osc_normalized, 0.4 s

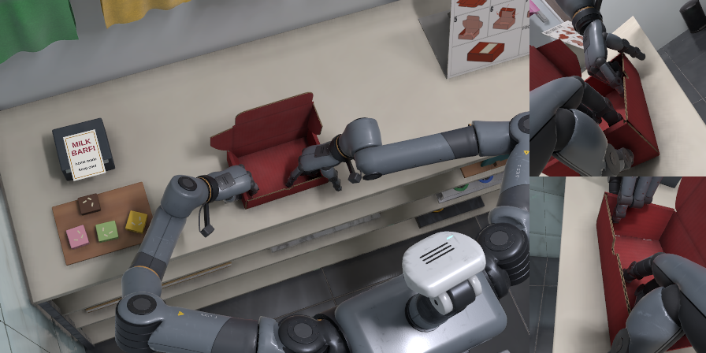R 455 -44 20, -25 2 -97, 59 80 -14, 72, tips 17 -12 122, 29 107 123, 6 44 75, -13 40 66. L 494 125 41, 3 -27 -96, -9 96 -28, 5, tips 17 -31 123, 25 -59 125, 6 -46 65, -13 -42 59. Base. Camera -21 435 1779, 29 -20 -94, -42 -91 6

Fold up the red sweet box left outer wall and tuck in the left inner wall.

[0.000, 0.000, 0.000, 0.000, 0.000, 0.000, -0.17, 0.000, 0.000, 0.000, 0.000, 0.000, 0.000, 0.000, 0.000, 0.000, 0.000, 0.000, 0.000, 0.000, 0.004, 0.048, -0.011, -0.003, -0.002, 1.00, 0.000, -0.022, -0.013, 0.000, 0.020, -0.019, 0.000, -0.001, -0.006, 0.000, 0.000, -0.007, 0.000, 0.000, 0.000]
